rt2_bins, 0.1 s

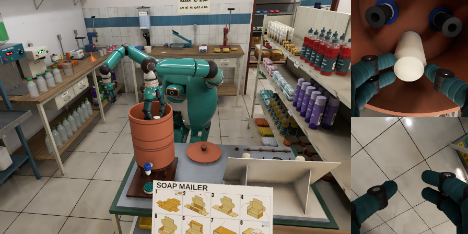R 307 -474 979, 0 0 -100, 2 100 0, 28, tips 0 -23 145, 12 22 146, -12 22 147. L 570 226 1166, 3 10 -99, -98 18 -2, 33, tips 0 26 145, 12 -24 146, -12 -24 145. Base. Camera 1266 884 1666, -70 -54 -47, -60 80 -4

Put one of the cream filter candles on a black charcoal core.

0 128 128 128 128 128 128 198 128 128 128 128 128 128 128 128 128 128 128 128 126 124 168 184 128 128 128 128 128 128 128 128 128 128 128 128
